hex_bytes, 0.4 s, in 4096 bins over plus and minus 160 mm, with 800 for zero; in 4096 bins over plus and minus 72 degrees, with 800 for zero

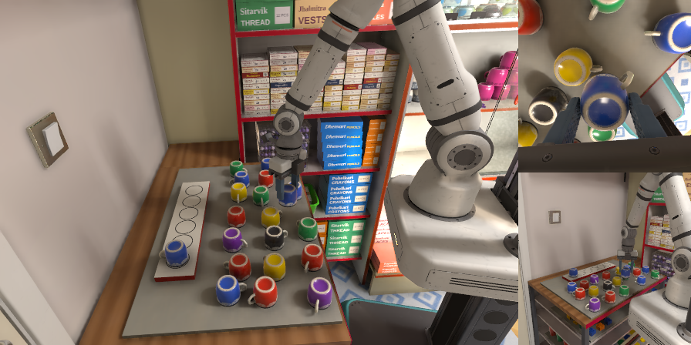R 65 516 726, 0 100 0, 70 0 72, 54. Base. Camera 1441, -2 53 85, 100 4 0

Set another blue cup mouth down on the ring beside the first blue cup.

A253C27688087FC47E99B800800800
